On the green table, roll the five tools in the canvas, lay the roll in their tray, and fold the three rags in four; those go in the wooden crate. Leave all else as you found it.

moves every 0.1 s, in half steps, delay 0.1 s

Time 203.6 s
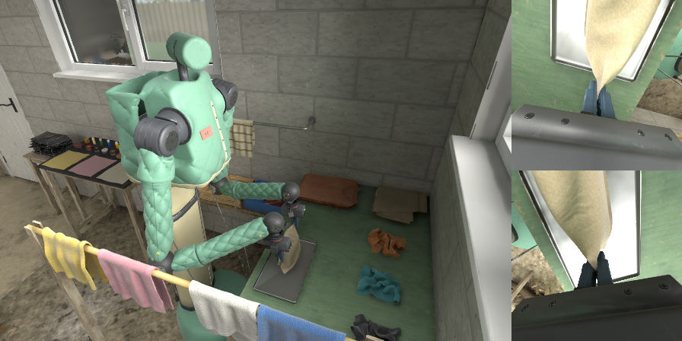C532 R512778495512599495592487462005e386756479 L534778549511599495408512538003e430759623

Re502508551
hold
hold
hold
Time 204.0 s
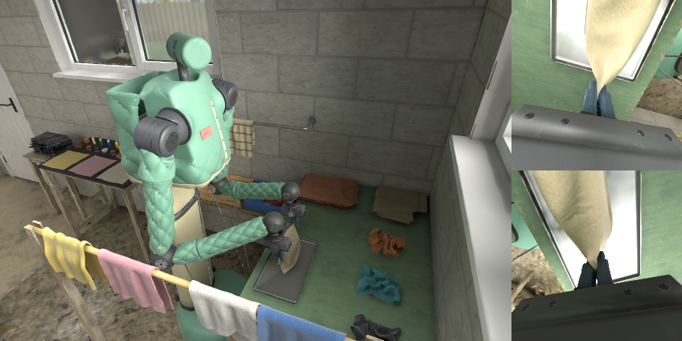C532 R512778495511599495592487462005e385758490 L534778549511599495408512538003e430759623

hold
L499498502
L497498501
R488500493 L490500493
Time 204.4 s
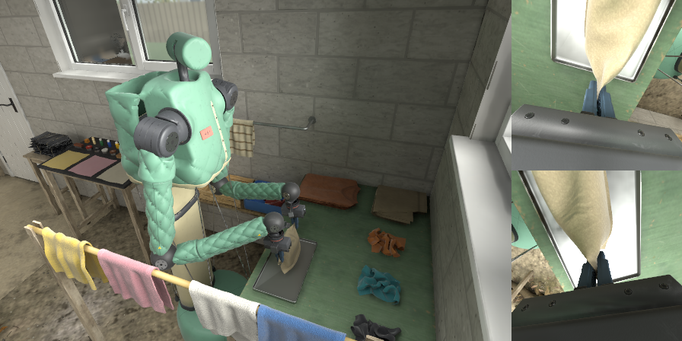C532 R512778495511599495592487462005e385758490 L534778549511599495408512538003e430759623

R478502480502500501500 L478504480502500501500
R472504468 L471506470
R471504466501500503500 L470506468501500503500
R470506469 L470504468e487498475
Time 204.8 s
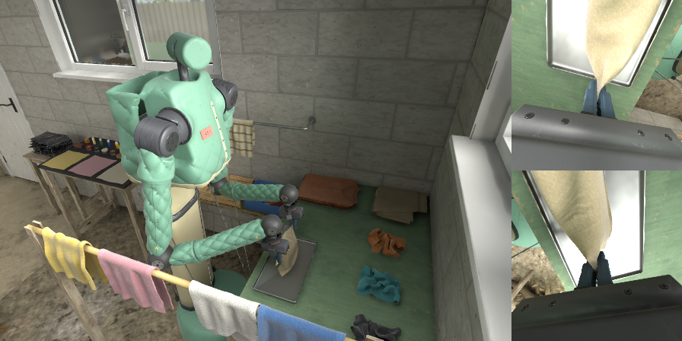C532 R508779491511599496592488462005e380757486 L530780544511599496408511539003e428758620

R471506470501500503500 L472504468501500503500e487498475
R471506470 L471506470
R473506471501500503500e477492488 L473506471499500502500e504500495
R480504481 L482504481499500502500e512502503
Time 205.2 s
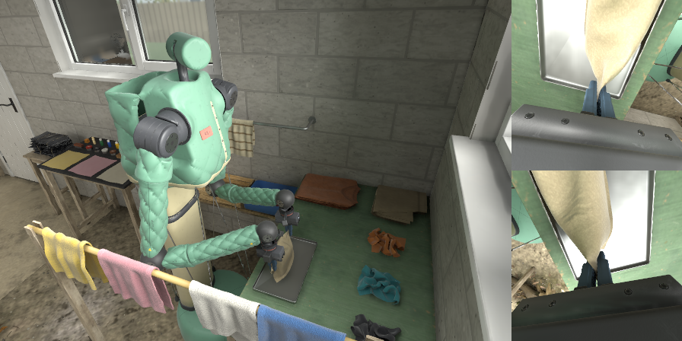C532 R502781484509600497592490462005e374755483 L524782538509600497408510539003e425758617

L492500494
R498496499
R499496502
L499496502
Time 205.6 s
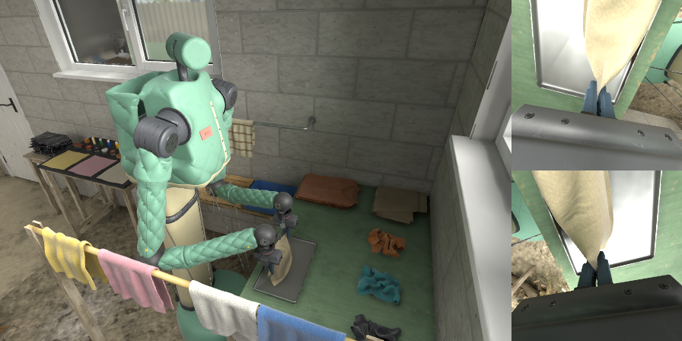C532 R500782482508600497592491462005e373755483 L522782536508600497408509539003e426758618

L499496502
hold
R501496503 L501496503
hold
